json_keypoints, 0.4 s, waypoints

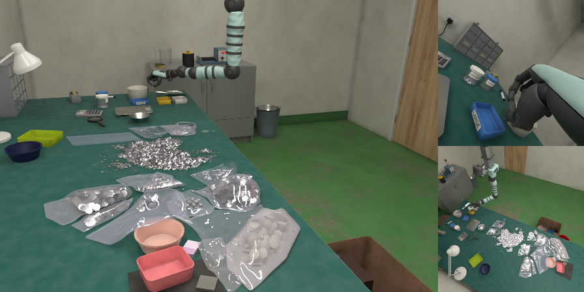R 457 -298 136, 50 -35 -79, 68 -41 61, 0, tips 15 39 109, 21 52 110, 5 44 65, -12 42 58, -28 39 52. Base. Camera 737 2151 661, -27 -89 -36, -96 29 1
{"arm": {"points": [396.6, -255.4, 230.4, 450.0, -293.8, 129.5, 463.5, -301.9, 141.7], "thumb": [15.0, 39.2, 108.8], "index": [21.2, 51.6, 109.8], "middle": [5.0, 44.5, 64.6], "ring": [-11.6, 41.9, 57.5], "little": [-27.5, 39.3, 52.1]}, "base": [0.0, 0.0, 0.000]}

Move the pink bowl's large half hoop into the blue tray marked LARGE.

{"arm": {"points": [453.1, -294.5, 218.2, 478.6, -323.0, 104.0, 495.3, -331.0, 111.5], "thumb": [16.2, 43.1, 106.7], "index": [21.3, 47.8, 107.8], "middle": [5.0, 44.6, 64.6], "ring": [-11.5, 41.5, 57.7], "little": [-27.3, 39.4, 52.0]}, "base": [0.0, -0.1, 0.000]}
